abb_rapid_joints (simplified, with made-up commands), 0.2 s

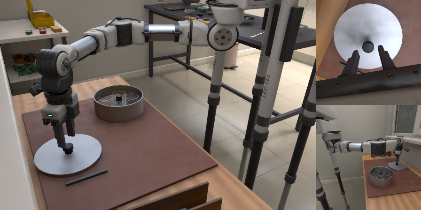R joints 30 89 -89 82 -91 91 -93, 821 108 74, 0 0 -100, -59 -81 0, 45. Torso joints 632. Base. Camera 857 804 534, -37 -80 -48, -91 41 1
MoveAbsJ [30.3,89.3,-88.5,81.7,-90.8,91.3,-92.6], v10, fine, tool0;
g_MoveTo 44.9;
Set_torso [632.1];
Set_base [0.0,0.0,0.0];

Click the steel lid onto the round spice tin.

MoveAbsJ [30.4,89.1,-88.7,81.7,-91.0,91.1,-92.7], v20, fine, tool0;
